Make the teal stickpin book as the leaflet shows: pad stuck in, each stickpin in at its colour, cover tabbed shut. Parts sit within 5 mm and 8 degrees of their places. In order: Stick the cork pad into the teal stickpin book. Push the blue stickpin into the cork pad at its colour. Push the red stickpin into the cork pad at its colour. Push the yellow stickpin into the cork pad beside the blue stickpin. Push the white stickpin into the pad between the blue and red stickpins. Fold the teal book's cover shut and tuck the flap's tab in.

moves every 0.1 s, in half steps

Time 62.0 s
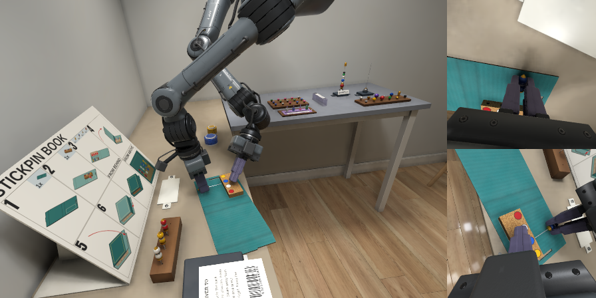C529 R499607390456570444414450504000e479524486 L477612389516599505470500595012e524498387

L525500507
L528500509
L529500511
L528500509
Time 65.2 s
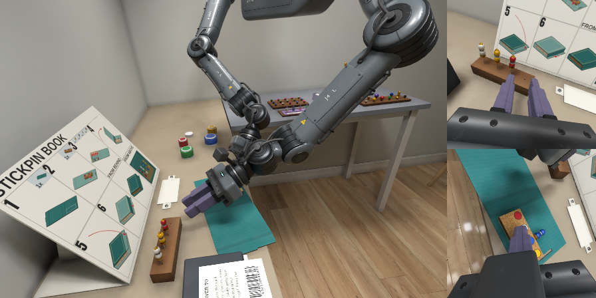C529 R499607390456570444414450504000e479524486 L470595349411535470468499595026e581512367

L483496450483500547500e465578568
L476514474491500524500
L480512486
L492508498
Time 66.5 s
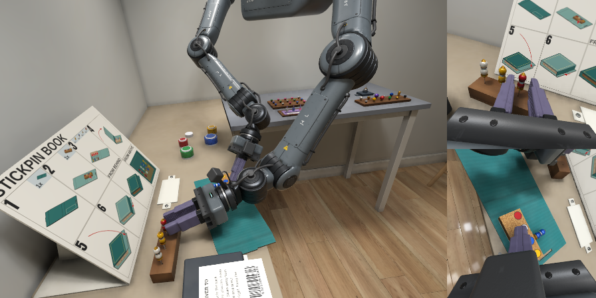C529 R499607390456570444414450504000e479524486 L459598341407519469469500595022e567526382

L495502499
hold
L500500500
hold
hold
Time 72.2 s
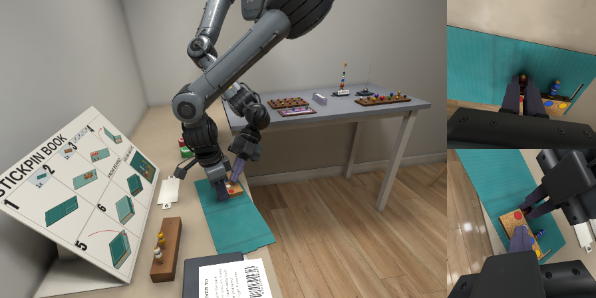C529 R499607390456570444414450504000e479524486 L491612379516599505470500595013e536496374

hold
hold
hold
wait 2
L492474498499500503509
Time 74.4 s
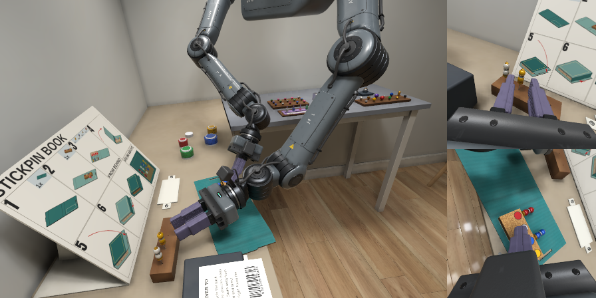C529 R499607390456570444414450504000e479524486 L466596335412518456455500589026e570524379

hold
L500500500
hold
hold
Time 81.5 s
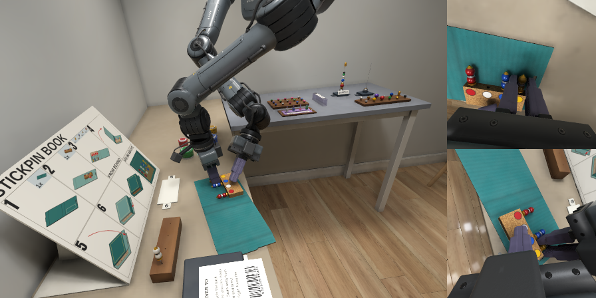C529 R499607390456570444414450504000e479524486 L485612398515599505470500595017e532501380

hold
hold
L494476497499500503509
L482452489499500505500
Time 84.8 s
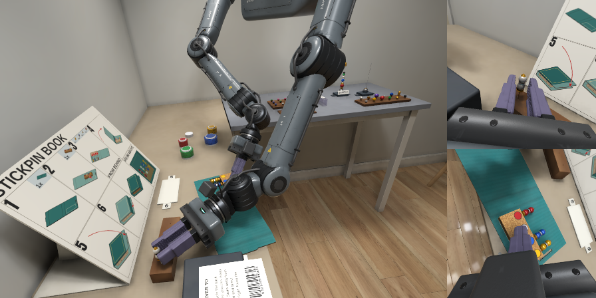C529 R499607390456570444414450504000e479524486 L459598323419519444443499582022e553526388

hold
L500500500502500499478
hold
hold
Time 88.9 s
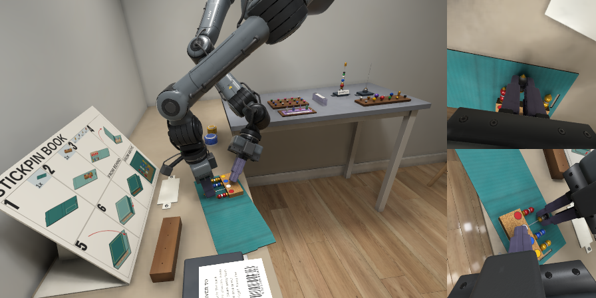C529 R499607390456570444414450504000e479524486 L482612383516599505470500595012e528498382

L531502510
L531502510
L527502507
L522502506
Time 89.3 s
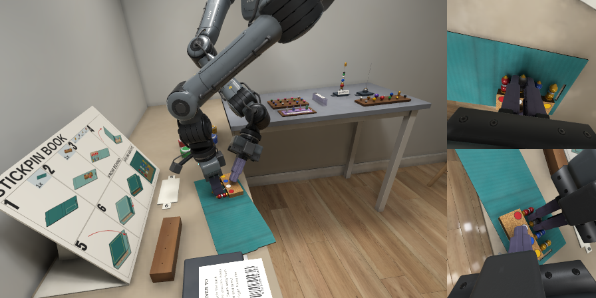C529 R499607390456570444414450504000e479524486 L488612385516599505470500595012e533498377

L515502505
L509502504
hold
L503502501
hold
L503502501500502500510
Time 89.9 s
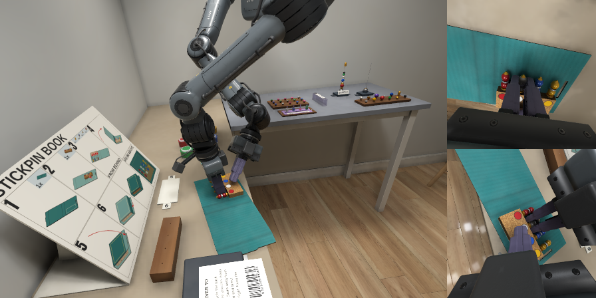C529 R499607390456570444414450504000e479524486 L489612386516599505470500595012e535498376

L503502501500502500505
hold
hold
hold
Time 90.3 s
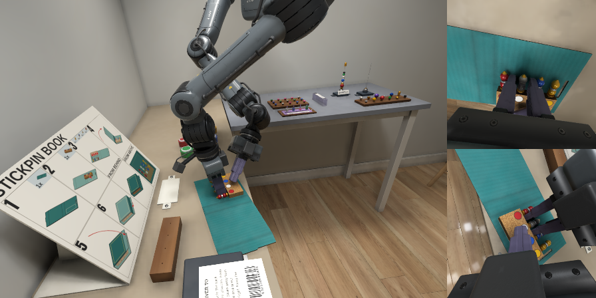C529 R499607390456570444414450504000e479524486 L489612386516599505471500596021e535498376

hold
hold
hold
hold
L501472502
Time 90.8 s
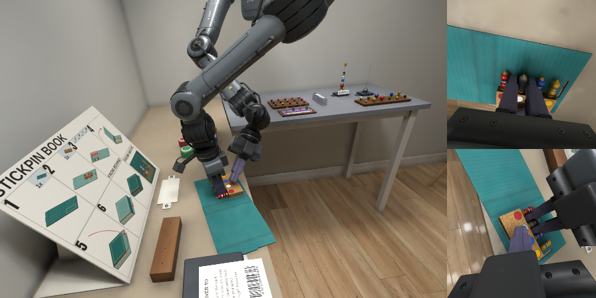C529 R499607390456570444414450504000e479524486 L489612386517599505471500596017e535498376

R501506502 L504444502505496501500
R501500502 L516438500523480508500
R499488503502500499540 L532444505542464513500
R501468506503498498540 L541448504556452514500
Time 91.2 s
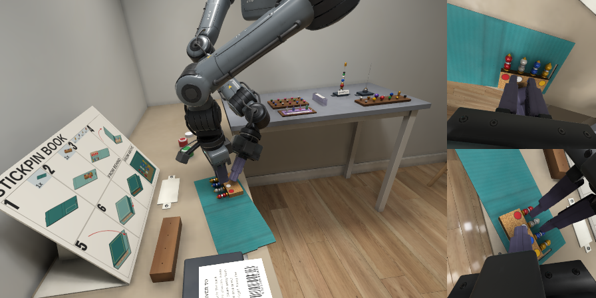C529 R499606390457571444414450504000e478524487 L493600386509597522458483589017e548492364

R497458515509498495540 L540454505563444510500
R481476527523496484540e474516543 L536462503562440504500
R462500535539492476540e497532552 L534468499558440501500
R448512539548490471540e524538539 L531472494556440498500
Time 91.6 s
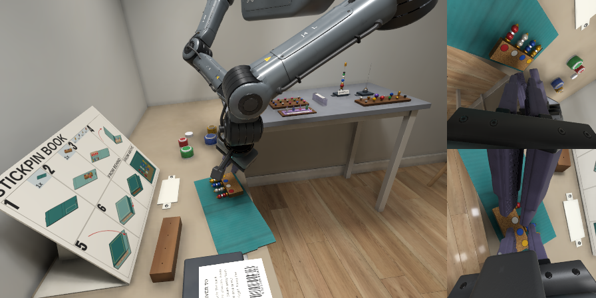C529 R496600394464581453410457495023e473527495 L500591387488581558431451554017e573495358

R449518540548488468540e543526508 L529476490554438494500
R446518542550488467500 L525480488555436492500
R447518544551490469500 L523484484558434492500
R463520537541490475500 L522490478559432494500
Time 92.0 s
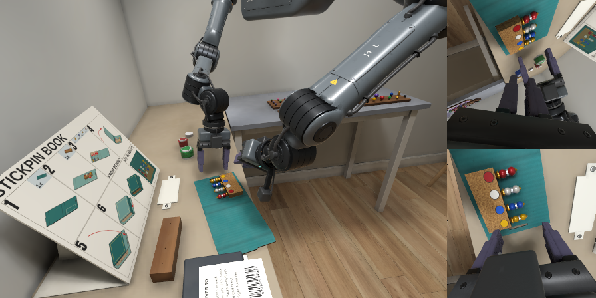C529 R482604404491599490404489474070e482528491 L506586384453549574418445485017e593500360

R485528522523494484500 L522492478561434493500
R493528511512498493500 L520496479562438495500
R495518503 L517498474566440499500
R497508499 L517500470570442502500
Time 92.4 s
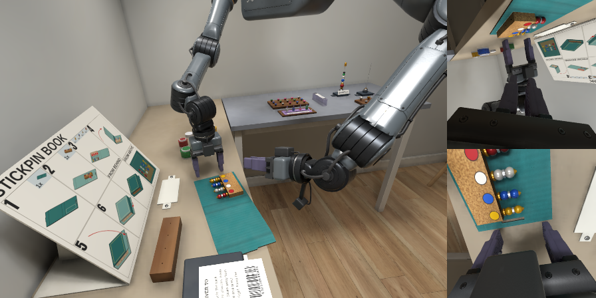C529 R480609407500600502404500470070e483523484 L511584379422518560438470428017e611510371

L520504470572446505500
R500500500 L519508469575450510500
L517510465579452513500
L519512464581456514500
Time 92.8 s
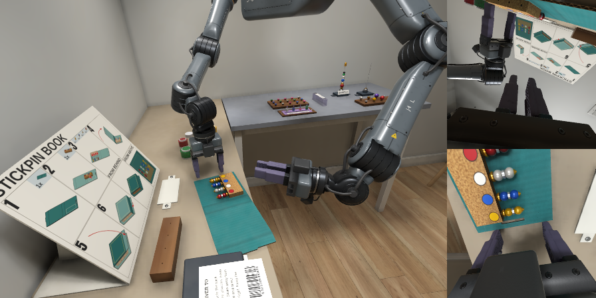C529 R480610407499600502404500471070e483523484 L515585372406490532467510406017e617526392

L520516463581460516500
L519518461582460518500
L518522462582460518500e482548609
L518526462581460516500e478538616
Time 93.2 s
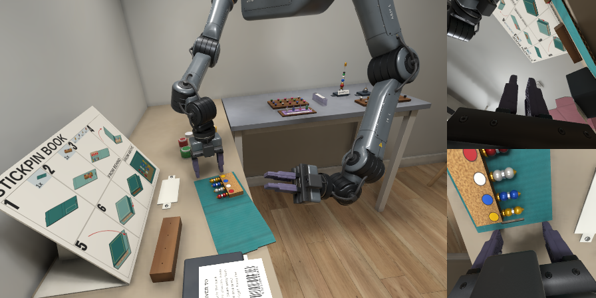C529 R480610407499600502404500471070e483524484 L521589362406470483492568427017e614538415

L517526461580458515500
L517528461576452512500
L519532461569446509500
L520530466560448508500
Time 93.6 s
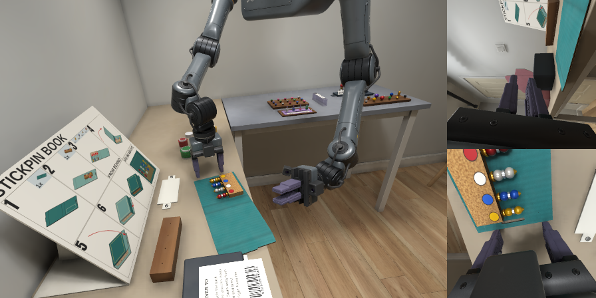C529 R480610407499600502404500471070e483524484 L526595353423484438501597474017e604544443

L515522473545456507500
L508514482530468504500
L502508492517482502500
L501504497507492501500
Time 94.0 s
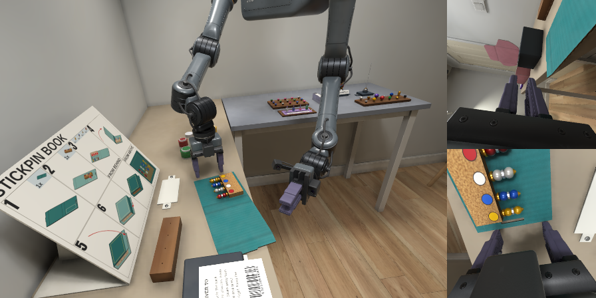C529 R480610407499600502404500471070e483524484 L529599349442499419500600499017e593543457

hold
L497500499
hold
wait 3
L497498499
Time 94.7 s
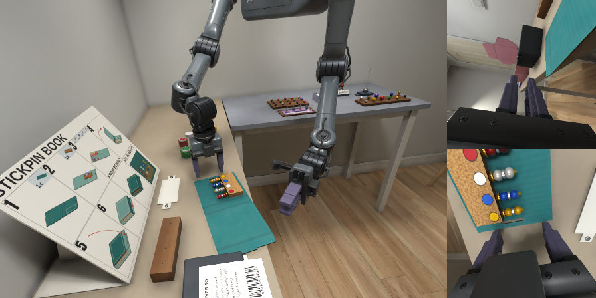C529 R480610407499600501404500471070e483524484 L529599349442500418500600500017e592543458

hold
hold
hold
R500512500 L497526495500498500500
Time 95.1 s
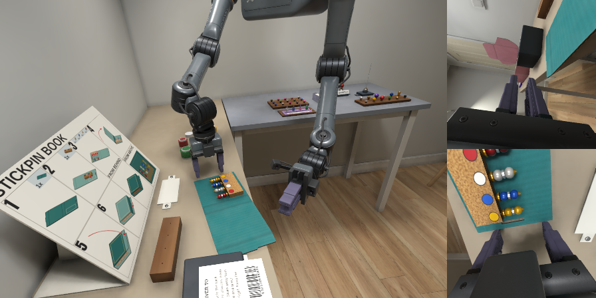C529 R480610407499600501404500471070e483524484 L528599349443500418500600500017e592543458

R499522498 L495552491
R499520498 L490560487
R499516498 L491558484
R498516501 L486542480501500502500
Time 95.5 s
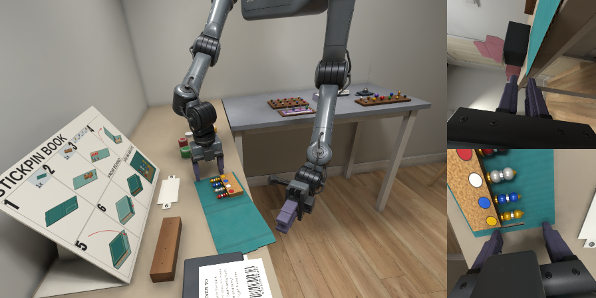C529 R480613407500600501405500470071e483523482 L526612346443500418500600500017e588546446

R499522503500500500500 L483522475
R499524503 L482508473
L483502475
L489498481
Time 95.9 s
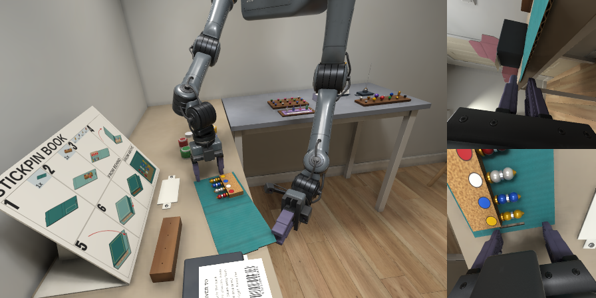C529 R480613407500600501405500470071e483522482 L522614341443499418499600500017e584547438

L495498491
hold
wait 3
L501498497
L502498496
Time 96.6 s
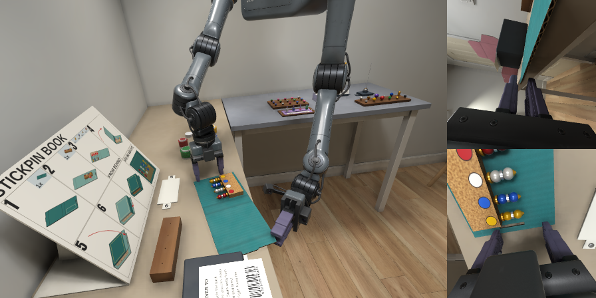C529 R480613407500600501405500470071e483522482 L522614340443500418499600500017e583547438

hold
hold
hold
L500498500501500497483
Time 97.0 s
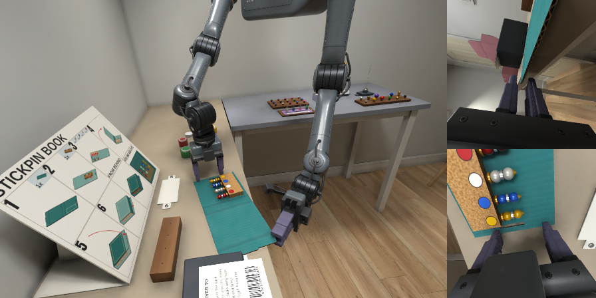C529 R480613406500600501405500470071e483522482 L522614340443500418499600500017e584547437

L501498502
hold
hold
hold
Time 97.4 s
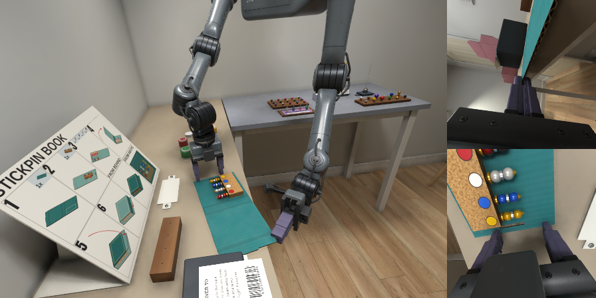C529 R480613406500600501405500470071e483522482 L522613340443501418500600500003e584547439

hold
hold
L500482500478500494500
L499462503456500488500
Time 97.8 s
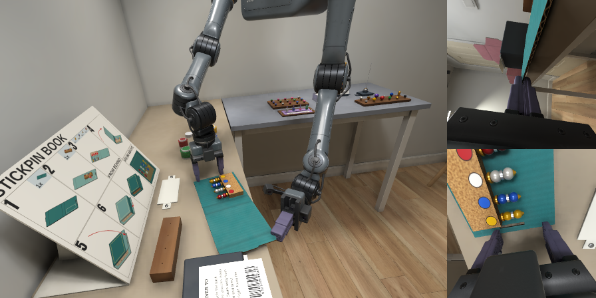C529 R480613406500600501405500470071e483522482 L522612340443496418502600494002e584547438

R500526504 L497448506440500484500
L496438514428502479500
L494436522423502477500
L491438528421502478500
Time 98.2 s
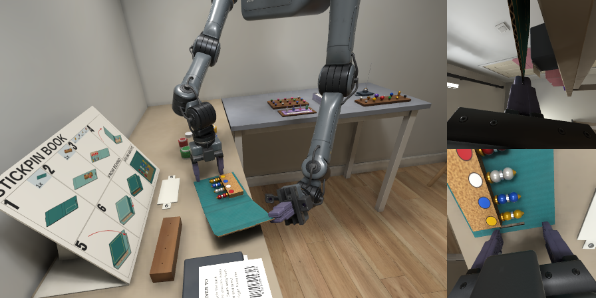C529 R480613406500600501405500470071e483522482 L521599343440465428517582446002e585546429

L490442535421502478500
L489448541423502477500
R501526506 L486454545422500476500
L486460547420500477500
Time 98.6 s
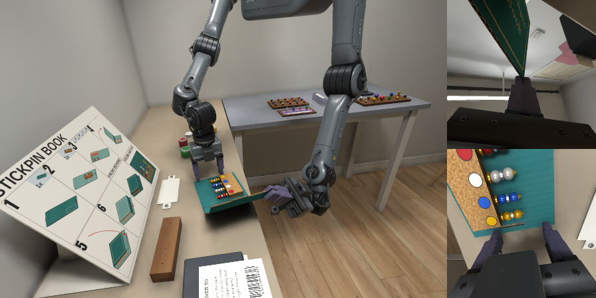C529 R480613406500600501405500470071e483522482 L518586352430441460530527408002e586545419

L486464552420502477500
L485468555422502476500
L484474557422502476500
L485480555423502477500
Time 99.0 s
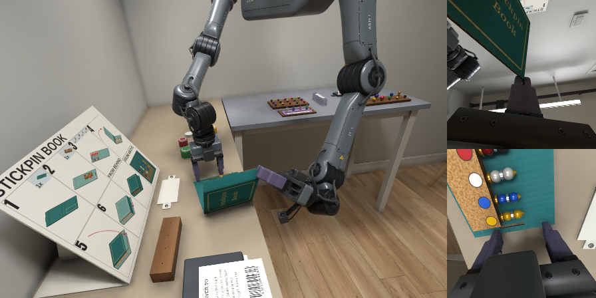C529 R480613406500600501405500470071e483522482 L514580365418443496528466410002e594543412

L485486555421502478500
L483492556420502477500e548464431
L483496556421502478500e549446412
L484500553422500480500e551424395
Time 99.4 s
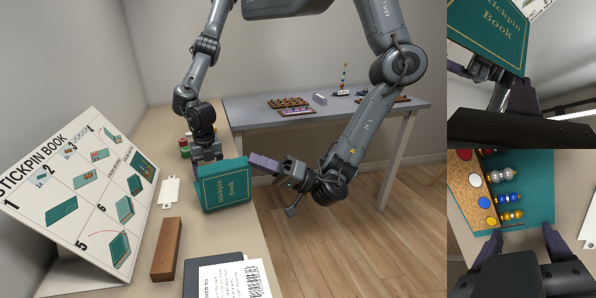C529 R480613406500600500404500470071e483523482 L510578377410465525517417446002e606534397

L484508553421502478500e538408389
L486516552422502476500e519402392
L487522549422502476500e507406406
L487526546422502476500
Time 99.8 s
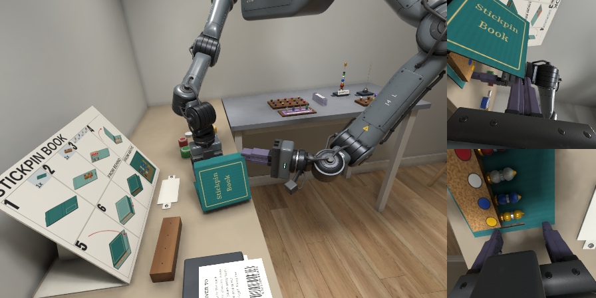C529 R480613406500600500404500471071e483523482 L507582388406501534500400502002e612514375

L489530545422504476500
L491534544421508474500
L491540544422508473500
L490544543422508473500
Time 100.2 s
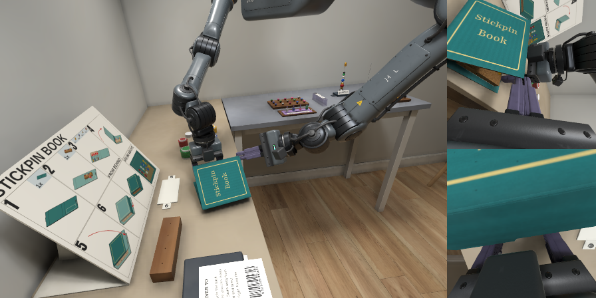C529 R480613406500600500404500471071e483523482 L504590398411538525482420557002e611503367

L490550543424508472500
L490554543423506470500
L490556538425504469500e455548519
L493554532431504468500e447558528
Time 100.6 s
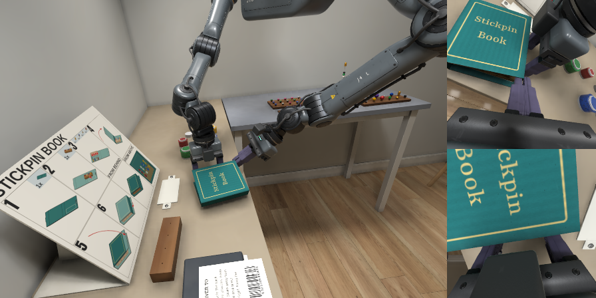C529 R480613406500600500404500471071e483523482 L502601405422562502472462588002e605510369

L494546522443502473500e452556532
L497536515459502480500
L498522508477500488500
L499514505492500493500
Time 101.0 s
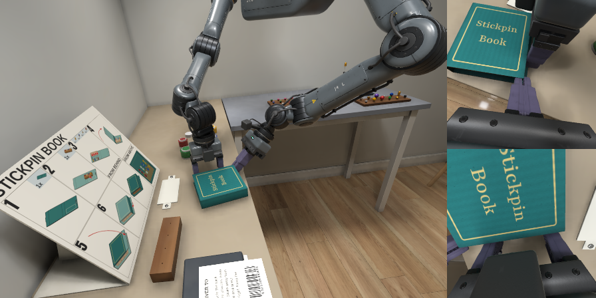C529 R480613406500600500405500470071e483522482 L502608408433572480470498595002e596519374

hold
hold
hold
L499508503500500500500
L499514503497502499500
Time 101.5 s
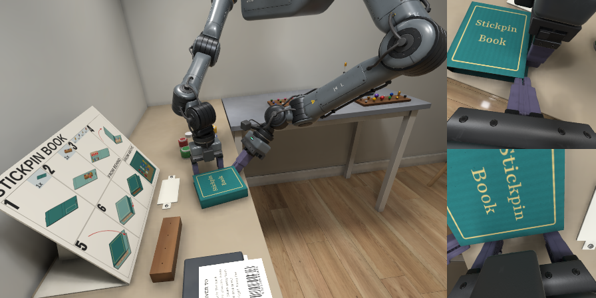C529 R480613406500600500405500470071e483522482 L502609408434572480470499595002e596520375

L499514503
L498510501498500501500
L499512503
L499514503499500498500
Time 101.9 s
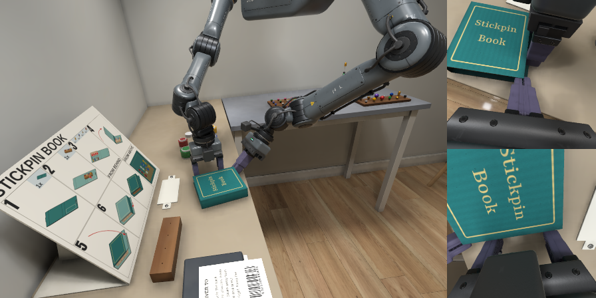C529 R480613406500600500405500470071e483522482 L502610408433571479471501596002e595521376

L499516503
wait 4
L499510503
L499506503
L499504503
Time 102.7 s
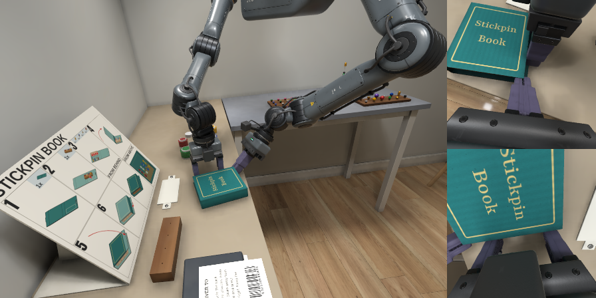C529 R480613406500600500405500470071e483522482 L501610408433571478471502596002e595521376

hold
hold
L500506500503498498500
L501508497
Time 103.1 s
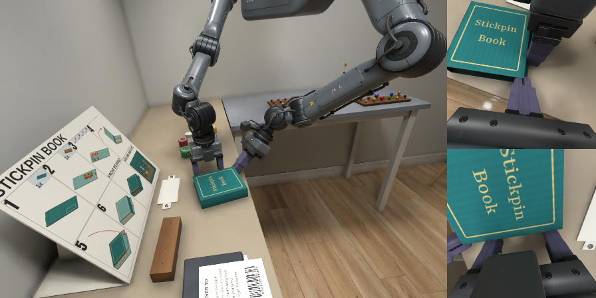C529 R480613406500600500405500470071e483522482 L502610408434572479470501596002e595521376

L501510497
L501512497
L499516498499500498500
L500518500
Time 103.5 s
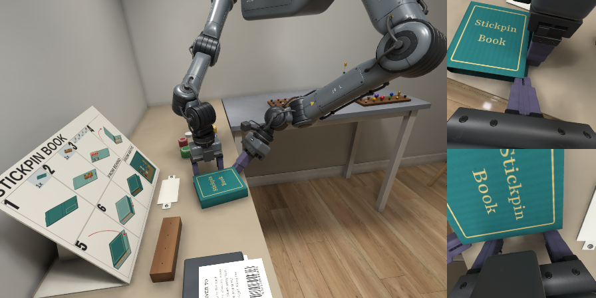C529 R480613406500600500405500470071e483522482 L502610408433572479471501596002e595521376

L499520503498498497500
L499522503
hold
L500520500
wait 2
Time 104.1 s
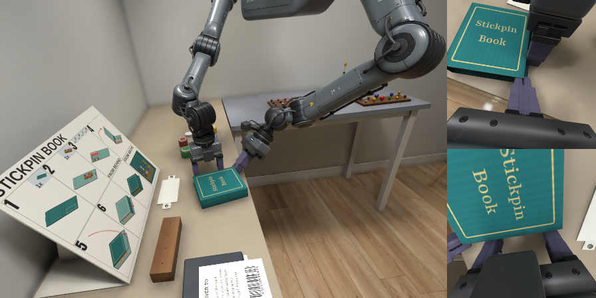C529 R480613406500600500405500470071e483522482 L501610408433571477470502595002e595522376

L500510500
L502502499
L501502497502500496500
hold
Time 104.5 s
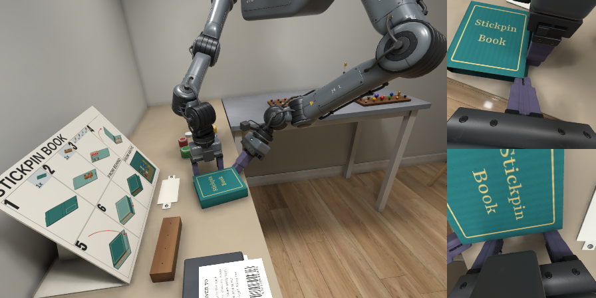C529 R480613406500600500405500470071e483522482 L502610408434572479470501596002e595521376

L500504496
L500506496
L500508496
L501510497
L501512497
L501514497
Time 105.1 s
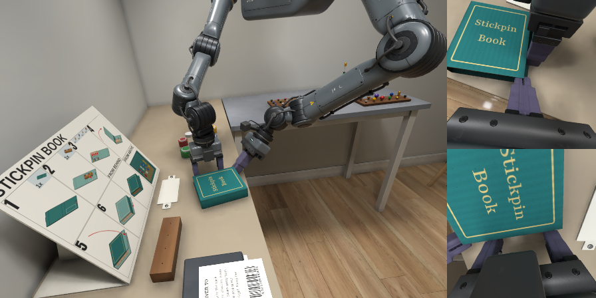C529 R480613406500600500405500470071e483522482 L501610408434572479470501596002e595521376

hold
hold
L501506497
L501500497
L501496497
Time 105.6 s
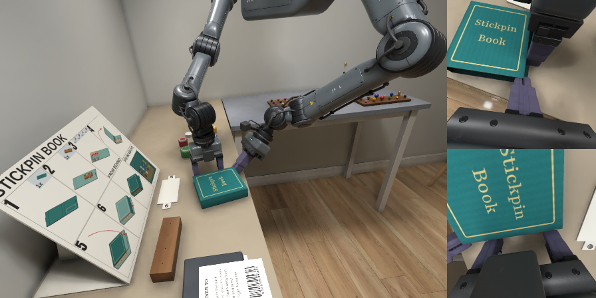C529 R480613406500600500405500470071e483522482 L502610408434572479470501595002e595521376

hold
hold
L500500500
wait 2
L500502500
L500504500
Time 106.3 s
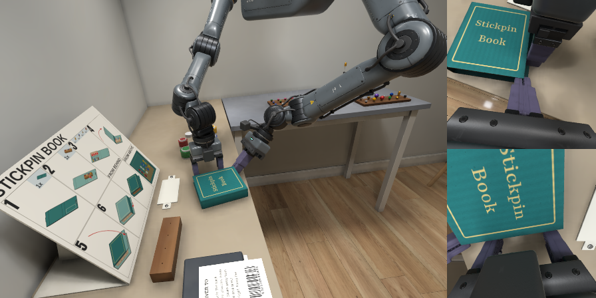C529 R480613406500600500405500470071e483522482 L502610408434572478470501595002e596521375

L500506500
L500506500
L500506500
L500508500
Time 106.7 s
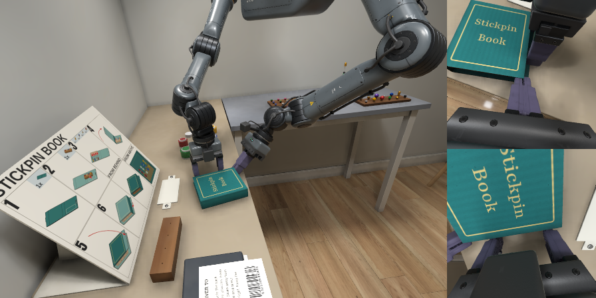C529 R480613406500600500405500470071e483522482 L502611408434572478470501595002e595521376

L500508500
hold
hold
L501500502
hold
hold
hold
L501500502500500500511
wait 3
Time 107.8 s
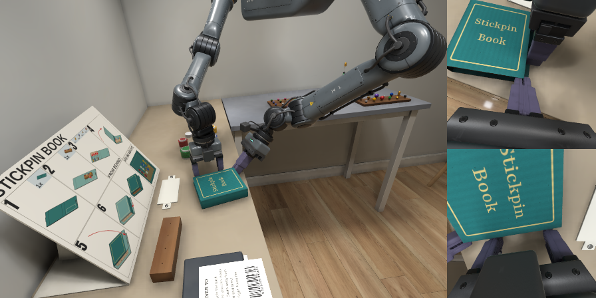C529 R480613406500600500405500470071e483522482 L502611408434572478470501595006e595521376

hold
L502502499
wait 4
L503502501
L504504502
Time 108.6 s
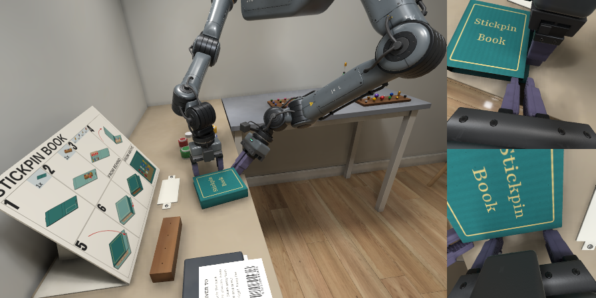C529 R480613406500600500405500470071e483522482 L501611408434572478470501595013e595521376

hold
hold
hold
L510500501
R503524510 L519496505500500500532
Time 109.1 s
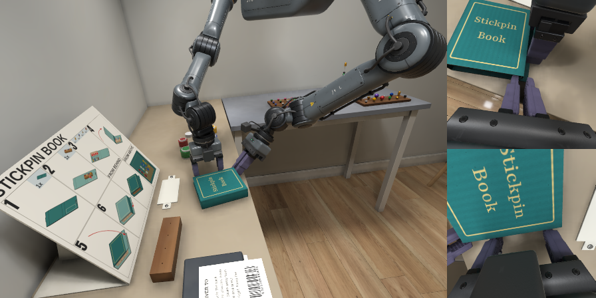C529 R480613406500600500405500470071e483522482 L503611408434572478470501595013e596521376

R503512510 L530488508503500501500
R502498512 L536480511506500503500
R500480521 L539468517520500511500
R492464526500500504500 L537458520531498519500
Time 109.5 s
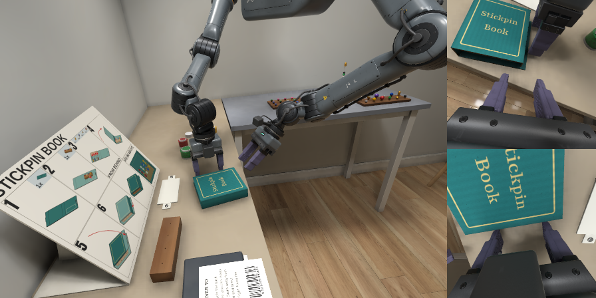C529 R479610409499600501405500470070e482524484 L511605412430570486470489595045e602517374

R481458531496500516500 L531460514530498520500
R477462541494500526500 L524470514525500516500
R480470541493500525500 L512484509514500508500
R485476529495500519500
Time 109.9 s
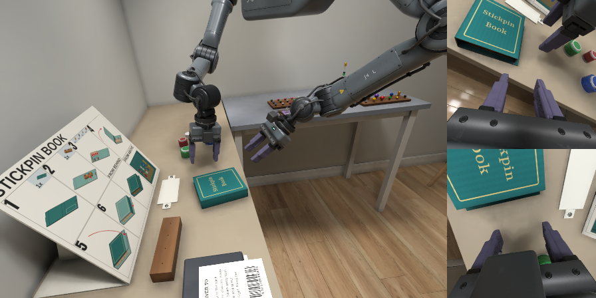C529 R475602417483598496406482471070e480531497 L515599414424565495471473592045e610511371

R489486518497500511500 L498500501501500502500
R498496504500500504500
R500502500
hold
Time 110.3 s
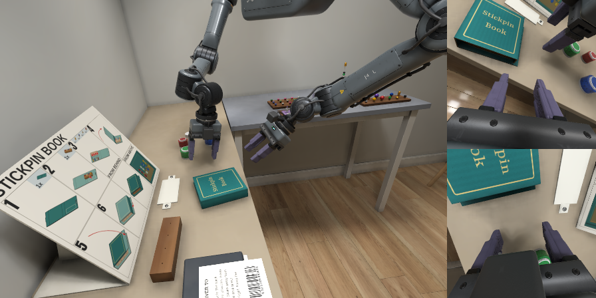C529 R474601418479598496407479471070e480533500 L515599414423564495471472592045e610511371

hold
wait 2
L497502499
hold
hold
